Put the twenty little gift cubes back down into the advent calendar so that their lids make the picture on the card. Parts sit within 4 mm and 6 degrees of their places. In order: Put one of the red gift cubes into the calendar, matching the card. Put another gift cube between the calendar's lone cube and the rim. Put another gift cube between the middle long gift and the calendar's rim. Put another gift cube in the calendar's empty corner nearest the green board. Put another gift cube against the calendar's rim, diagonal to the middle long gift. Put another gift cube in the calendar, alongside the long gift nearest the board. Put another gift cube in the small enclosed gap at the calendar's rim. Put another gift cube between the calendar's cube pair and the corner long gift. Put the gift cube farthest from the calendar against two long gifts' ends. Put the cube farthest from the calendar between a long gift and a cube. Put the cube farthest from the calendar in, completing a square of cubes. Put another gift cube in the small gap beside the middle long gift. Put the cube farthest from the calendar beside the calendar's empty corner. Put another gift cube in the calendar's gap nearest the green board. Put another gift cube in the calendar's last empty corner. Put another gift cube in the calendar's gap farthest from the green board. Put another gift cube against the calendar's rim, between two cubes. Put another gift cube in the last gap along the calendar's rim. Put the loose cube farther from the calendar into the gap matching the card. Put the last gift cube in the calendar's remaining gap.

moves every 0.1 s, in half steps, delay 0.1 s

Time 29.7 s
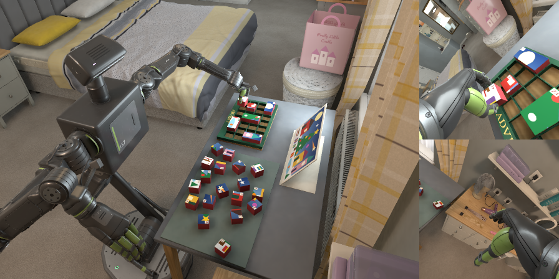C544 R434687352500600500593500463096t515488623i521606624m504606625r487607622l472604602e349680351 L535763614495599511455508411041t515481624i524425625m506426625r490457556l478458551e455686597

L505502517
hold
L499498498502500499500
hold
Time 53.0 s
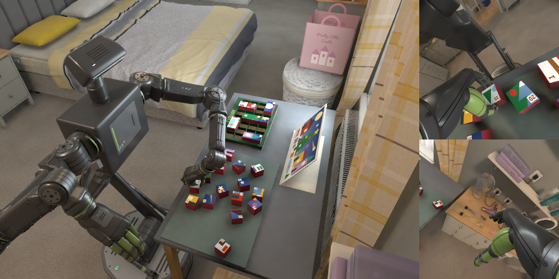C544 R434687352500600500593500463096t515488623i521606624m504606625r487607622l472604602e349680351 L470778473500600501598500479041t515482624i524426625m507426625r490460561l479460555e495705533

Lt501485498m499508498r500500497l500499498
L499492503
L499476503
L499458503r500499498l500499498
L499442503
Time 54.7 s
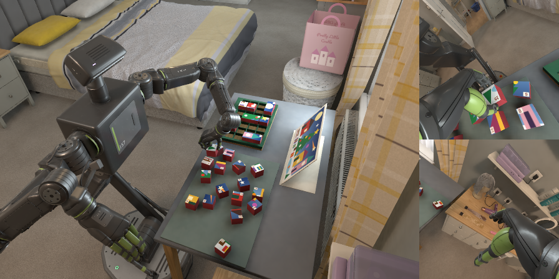C544 R434687352500600500593500463096t515488623i521606624m504606625r487607622l472604602e349680351 L492762517506600502596495471041t515482624i523426625m506427625r490458556l478458551e485690569

L551500613505506496500
L551500613504508494500
L549504607
L543506593503506497500e482488520
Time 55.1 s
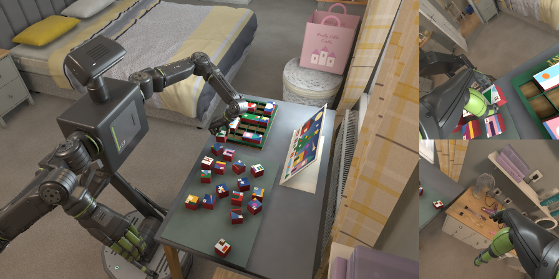C544 R434687352500600500593500463096t515488623i521606624m504606625r487607622l472604602e349680351 L503762541509600504594493466041t515482624i523426625m506427625r490458556l478458551e477688580

L534508575503504497500e486490514
L524506551503504497500
L512504530
L504502511t500485497
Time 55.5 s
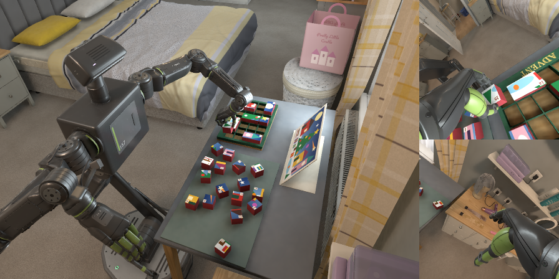C544 R434687352500600500593500463096t515488623i521606624m504606625r487607622l472604602e349680351 L511764558510599505593492463041t515482624i523426625m506427625r490458556l478458551e474687584

L501500502501500497500
hold
hold
hold
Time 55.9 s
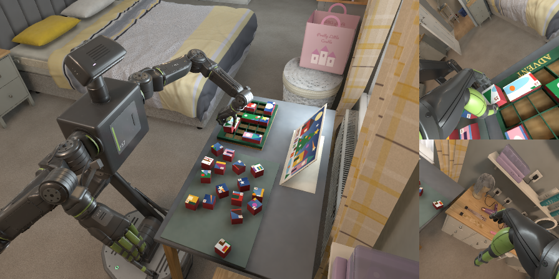C544 R434687352500600500593500463096t515488623i521606624m504606625r487607622l472604602e349680351 L512764559511599505592492462041t514482624i523426625m506427625r490458556l478458551e474687584

hold
L497496499
hold
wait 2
L501512502502500499500
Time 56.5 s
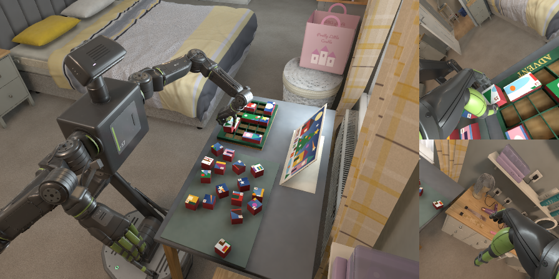C544 R434687352500600500593500463096t515488623i521606624m504606625r487607622l472604602e349680351 L512764559511599506592491462041t514482624i523427625m506427625r490458556l478458551e474687584

L503526503503498497500
L501530504
L499526503
L496520501
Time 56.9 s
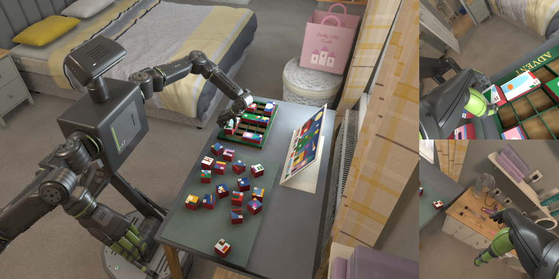C544 R434687352500600500593500463096t515488623i521606624m504606625r487607622l472604602e349680351 L512769559513599507592491463041t514482624i523427625m506427625r490458556l478458551e475688583

L493514498
L492510497
L493508498501500502500
L501506502497500508500
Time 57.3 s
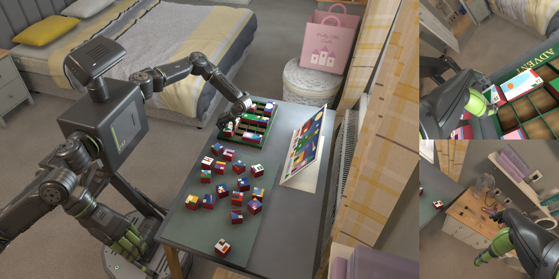C544 R434687352500600500593500463096t515488623i521606624m504606625r487607622l472604602e349680351 L511773559513599507592491463041t514482624i523427625m506427625r490458556l478458551e475689582

L506504504494500513500
L506504504493500516500
L506504504494500513500
L503502503497500508500
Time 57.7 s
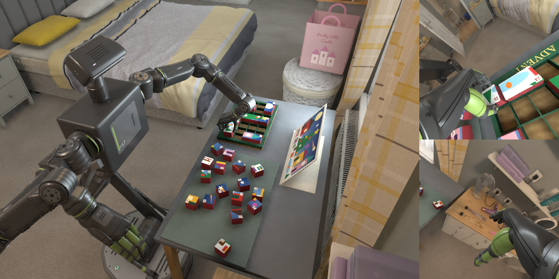C544 R434687352500600500593500463096t515488623i521606624m504606625r487607622l472604602e349680351 L512774559503600503593498463041t514482624i523427625m506427625r490458556l478458551e477691580

hold
hold
L500506500
L500512500
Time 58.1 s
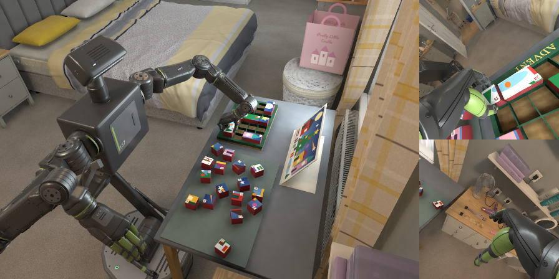C544 R434687352500600500593500463096t515488623i521606624m504606625r487607622l472604602e349680351 L512775560501600503593500463041t514482624i523427625m506427625r490458556l478458551e478692578

L498512501
L498508501t501488498i500505499m500505499
L498504501t500496500i500502500m500502500
Lt500501500i500499500m500499500
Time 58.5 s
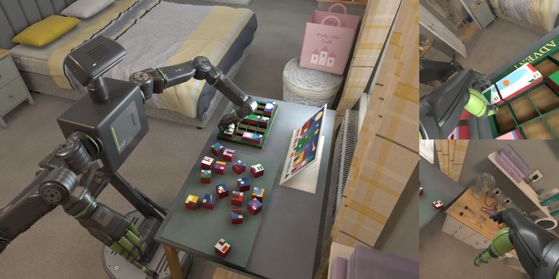C544 R434687352500600500593500463096t515488623i521606624m504606625r487607622l472604602e349680351 L512777560501600503593500463041t514483624i524427625m506427625r490458556l478458551e479693577

Lt500503500i500497500m500497500
Lt500503500i500496500m500496500
hold
Lt501500500i500498500m500498500r500501502l500501501
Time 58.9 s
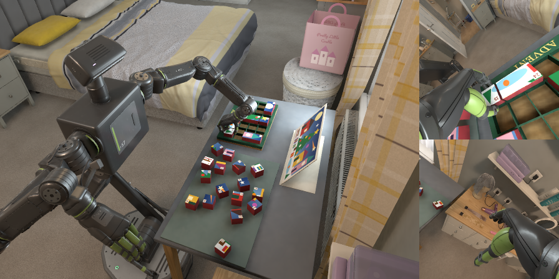C544 R434687352500600500593500463096t515488623i521606624m504606625r487607622l472604602e349680351 L512777560501600503593500463048t514486624i524423626m506423626r490458556l478458551e479693577

Lr501503503l501503503
L498494501t500502500i500496500m500496500r500501506l501502505
L498472501t500502500r500501504
L499450498t500502500l500500502
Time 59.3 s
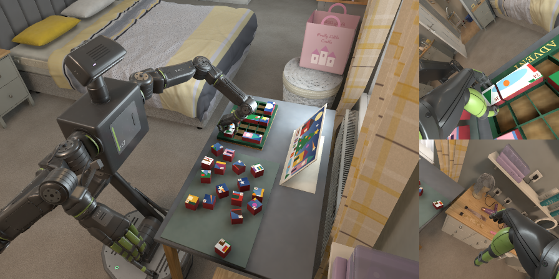C544 R434687352500600500593500463096t515488623i521606624m504606625r487607622l472604602e349680351 L512777560501600503593500463052t515487624i524420626m506420626r490460561l479461555e479693577

L496448484r500500502l500500502
L491460467r500500502
L483474440r500500502e511492489
L478484412498498501500r500500502l500500502e524494473
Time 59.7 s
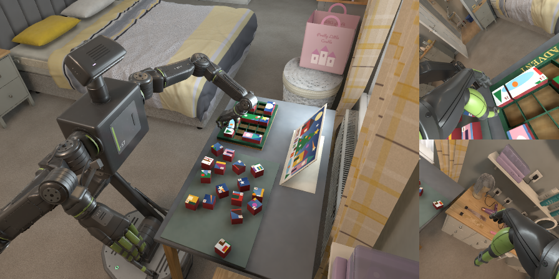C544 R434687352500600500593500463096t515488623i521606624m504606625r487607622l472604602e349680351 L511767555501600503593500463055t515488624i524419626m506418626r490460563l478461557e478690579

L474492390r500500502
L472496380498496501500r500500502
L469500379
L470498376e539512435
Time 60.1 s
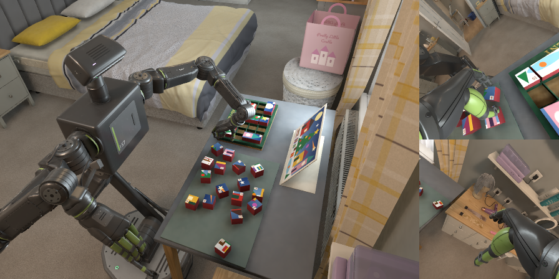C544 R434687352500600500593500463096t515488623i521606624m504606625r487607622l472604602e349680351 L506766531501600502594500465055t515488624i524419626m506418626r490460566l478461559e484690572

L469498379498498501500e538510429
L470498376498496501500e537508421
L469498379
L471498378498496501500
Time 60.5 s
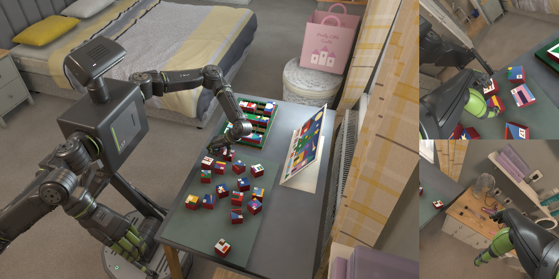C544 R434687352500600500593500463096t515488623i521606624m504606625r487607622l472604602e349680351 L499766504501600502594500467055t515488624i524419626m506418626r490460566l478461559e492693556

L470498381
L472498380e516514399
L471500378497498499500e509512398
L470504381497496499500e502512396
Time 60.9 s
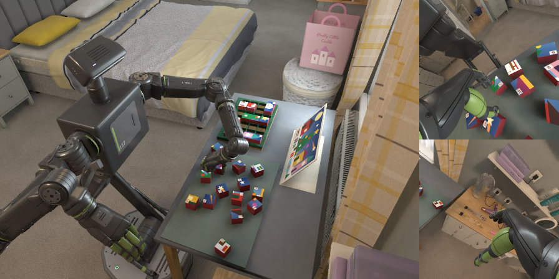C544 R434687352500600500593500463096t515488623i521606624m504606625r487607622l472604602e349680351 L493766477500600502595500468055t515488624i524419626m506418626r490460566l478461559e496696536

L473510394e494516403
L477514408498498501500e488518410
L482514434
L490512459
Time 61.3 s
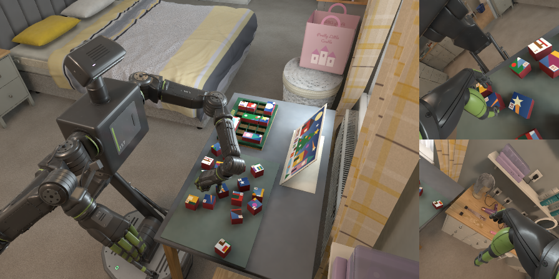C544 R434687351500600500593500463096t515488623i521606624m504606625r487607622l472604602e349680351 L487769455500600501596501470055t515488624i524419626m506418626r490460566l478461559e495699514

L495506483
L499500496
hold
hold
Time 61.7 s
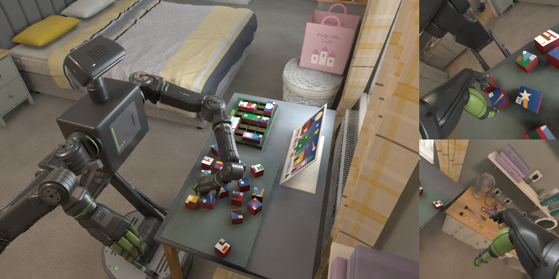C544 R434687352500600500593500463096t515488623i521606624m504606625r487607622l472604602e349680351 L486770451500600501596500471055t515488624i524419626m506418626r490460566l478461559e494701508

hold
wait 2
L500498504
hold
hold
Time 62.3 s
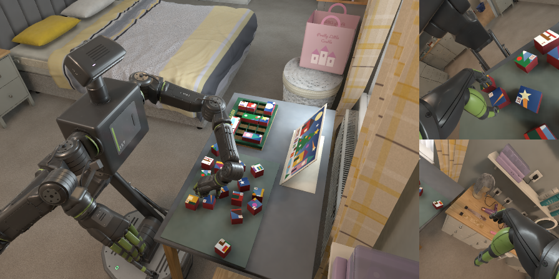C544 R434687352500600500593500463096t515488623i521606624m504606625r487607622l472604602e349680351 L487770451500600500596500471055t515488624i524419626m506418626r490460566l478461559e494701509

hold
L499512503
L499526503500498500500
L499534503
L499532503t500495500i500505500m500505500
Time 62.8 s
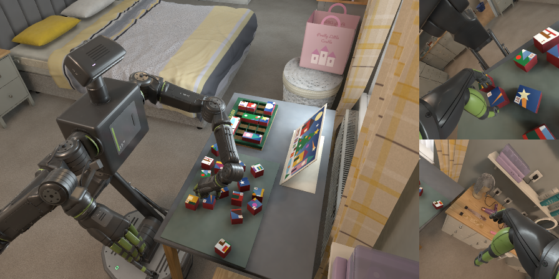C544 R434687352500600500593500463096t515488623i521606624m504606625r487607622l472604602e349680351 L487773451500600501596500471055t515488624i524419626m506418626r490460566l478461559e493703508

L499524503
L499514503t500495500i500505500m500505500
Lt500496500i500505500m500505500
L499502503499500498500t500496500i500506500m500505500
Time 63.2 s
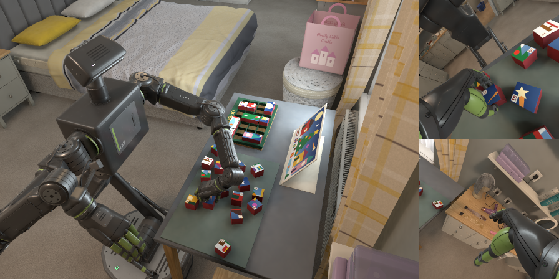C544 R434687352500600500593500463096t515488623i521606624m504606625r487607622l472604602e349680351 L487778451500600501596501471045t515484624i524423626m506423625r490460566l478461559e492706507

L499502503t500499500i500501500m500501500
Lt501494499i500502499m500502499r500500499
Lt501488498i499505499m500504498r500500497l501500497
Lt501485498i499507499m500506498
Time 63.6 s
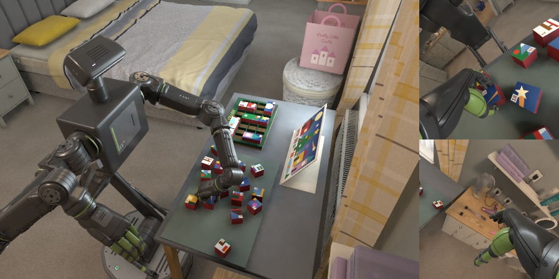C544 R434687352500600500593500463096t515488623i521606624m504606625r487607622l472604602e349680351 L486778451500600500596500471042t515482624i524425625m506425625r490460565l478461559e492706507

L499498503r500500497
L499484503t501486498i500508499m500508499r500500497l501499498
L499466503l501499498e508478503
L499448503r500500497l500499498e511468506
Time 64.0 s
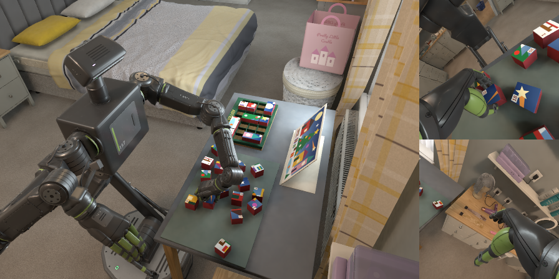C544 R434687352500600500593500463096t515488623i521606624m504606625r487607622l472604602e349680351 L487777451500600500596500471041t515482624i524426626m506426625r490460561l479460555e492706508

L500440506500498500500e512468508
L505444513500492500500r500499497l500500498
L513456527500482500500
L525470548500466500500r500499498l500499498
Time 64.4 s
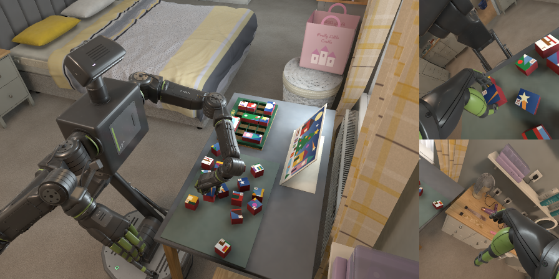C544 R434687352500600500593500463096t515488623i521606624m504606625r487607622l472604602e349680351 L488765452501600500597499475041t515482624i524426626m507426626r490459558l479460553e495699511

L537480567499452498500
L545490581499442498500e503488611
L549498590501436497500r499499499l500499499e494486616
L551498592501432497500
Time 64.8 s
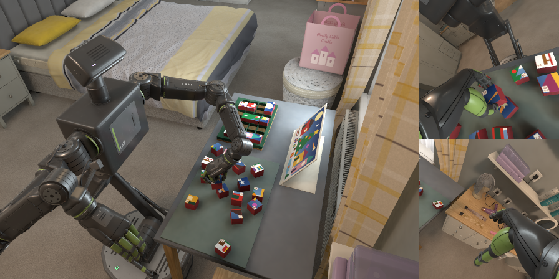C544 R434687352500600500593500463096t515488623i521606624m504606625r487607622l472604602e349680351 L496762467502600501599498512041t515482624i524426626m507426626r490459557l478459552e497696530

L549498590499434498500
L549498592499434496500r500499499
L551498592499434496500
L552498593499432496500e455488593
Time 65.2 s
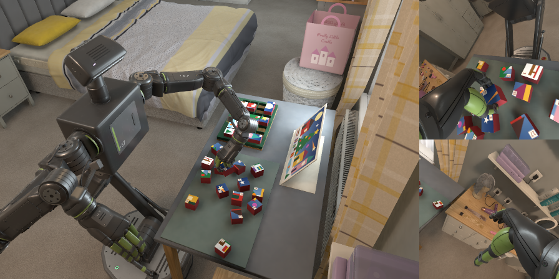C544 R434687352500600500593500463096t515488623i521606624m504606625r487607622l472604602e349680351 L508762486504600502581496559041t515482624i524426626m507426626r490458556l478458551e492695555

L551500590499434496500e453484583
L553498591499432496500e450486576
L551498590499434496500e449488567
L551498592498434494500e449488561
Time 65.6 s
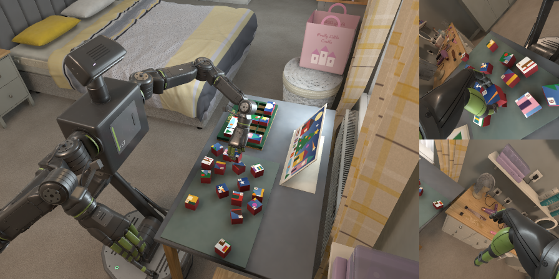C544 R434687352500600500593500463096t515488623i521606624m504606625r487607622l472604602e349680351 L519762506505600503542495590041t515482624i524426626m507426626r490457556l478458551e482692574

L549500592496434495500e450486554
L549498590496434495500
L551498590498434494500
L551498590498434494500
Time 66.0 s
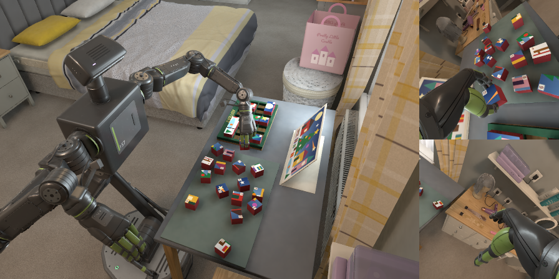C544 R434687352500600500593500463096t515488623i521606624m504606625r487607622l472604602e349680351 L530762525506600504494497600041t515482624i524426626m507426626r490457556l478458551e471689586

L551498590495434493500
L551498590495434493500
L551498590495432493500
L551500590496434495500
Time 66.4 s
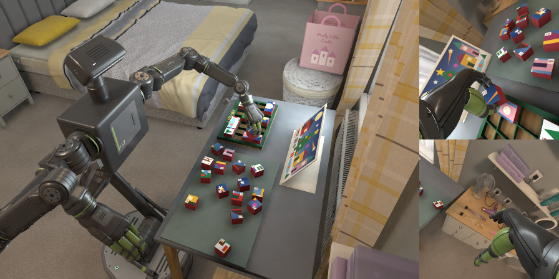C544 R434687352500600500593500463096t515488623i521606624m504606625r487607622l472604602e349680351 L542762544509600504447501585041t515482624i524426626m507426626r490457556l478458551e464688592

L551502590496434495500
L544504579498440494500
L538506569498448494500
L528506549498464494500
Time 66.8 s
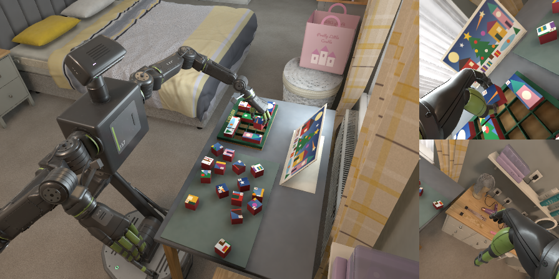C544 R434687352500600500593500463096t515488623i521606624m504606625r487607622l472604602e349680351 L552763562510599505415506552041t515482624i524426626m507426626r490457556l478458551e461687593

L519506531499476496500
L508502514499488498500
L501500504
hold
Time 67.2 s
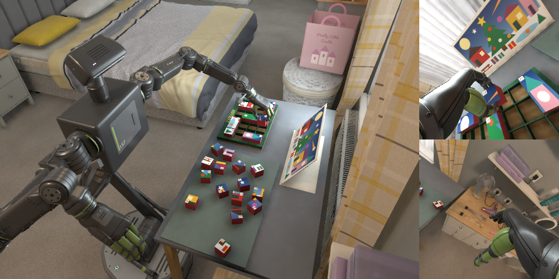C544 R434687352500600500593500463096t515488623i521606624m504606625r487607622l472604602e349680351 L556764568511599505408508538041t515482624i524426626m507426626r490457556l478458551e462688593

L500498500502500499500
hold
hold
hold
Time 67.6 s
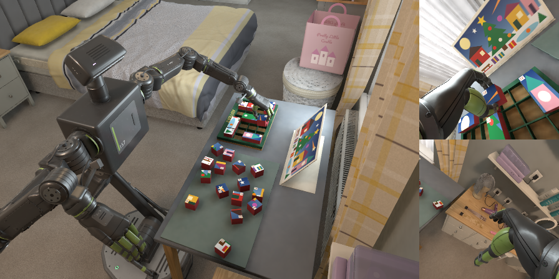C544 R434687352500600500593500463096t515488623i521606624m504606625r487607622l472604602e349680351 L556764569511599506408508538041t515482624i524426626m507426626r490457556l478458551e462688593

hold
L497496497
hold
L497498499
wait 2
L502512499501498502500
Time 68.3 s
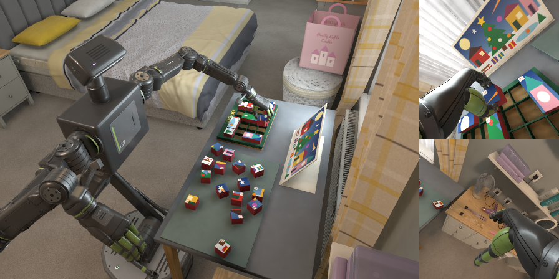C544 R434687352500600500593500463096t515488623i521606624m504606625r487607622l472604602e349680351 L556764568511599506408508538041t515482624i524426626m507426626r490457556l478458551e462688593

L504526500503498501500
L503530501e515504490
L501526502
L497518499
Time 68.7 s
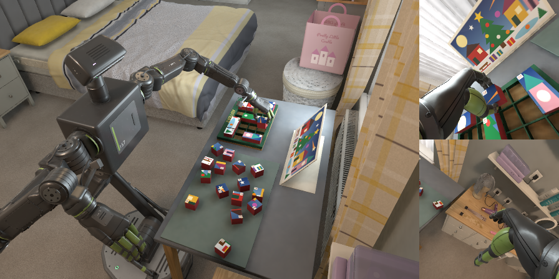C544 R434687352500600500593500463096t515488623i521606624m504606625r487607622l472604602e349680351 L557769568510599507407507537041t515482624i524426626m507426626r490457556l478458551e464689591

L491514499
L490510497t502485497m499507497r500499500
L493508498501500502500
L501506502498500507500
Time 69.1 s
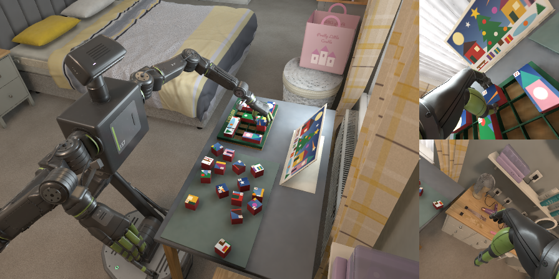C544 R434687352500600500593500463096t515488623i521606624m504606625r487607622l472604602e349680351 L556773568511599507407507537041t515482624i524426626m506426625r490457556l478458551e465690591

L506504504494500513500
L508504503493500516500
L506504504494500513500
L504504505497500508500
